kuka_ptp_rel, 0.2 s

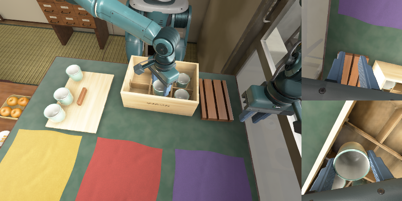R joints 78 0 -102 71 -98 76 -60, 460 58 842, 1 -1 -100, -73 -68 0, 59. L joints 86 38 -96 57 -88 81 -161, 593 324 923, 0 0 -100, 0 -100 0, 26. Torso joints 420. Base. Camera 828 56 1342, -52 -5 -85, -12 99 2

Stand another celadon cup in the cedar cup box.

R: PTP_REL {A1 -1.76, A2 -0.69, A3 -0.93, A4 -1.97, A5 -0.96, A6 -1.53, A7 -0.73}
R: GRIP(48.7)
